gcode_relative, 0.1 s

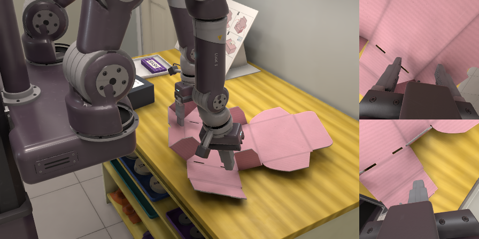R 381 -167 95, 30 2 -95, 62 -76 19, 0. L 431 103 77, 0 0 -100, -100 -1 0, 70. Base. Camera -151 -862 737, 42 75 -51, 87 -49 -1

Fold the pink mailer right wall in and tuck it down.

T1 G91 G1 X-3.9 Y14.9 Z-6.6 A-1.0 B3.8 C5.2 S0.0
